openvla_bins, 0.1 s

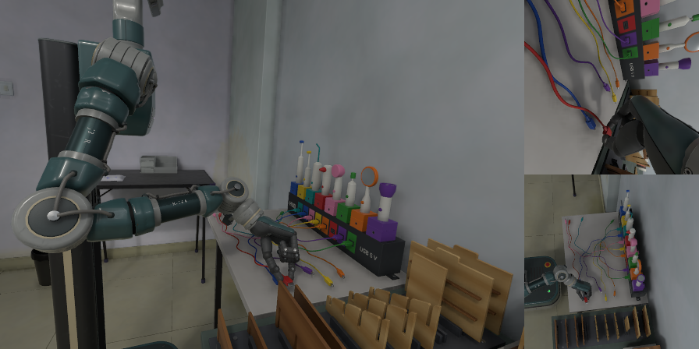R 54 229 571, 21 88 -42, 90 -1 43, 4, tips 15 32 124, 16 59 126, 7 43 69, -10 40 61, -21 40 55. Base. Camera 355, 6 -98 -17

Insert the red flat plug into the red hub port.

136 120 132 128 114 126 0 128 128 128 128 128 128 128 128 128 128 128 128 128 128 128 128 128 128
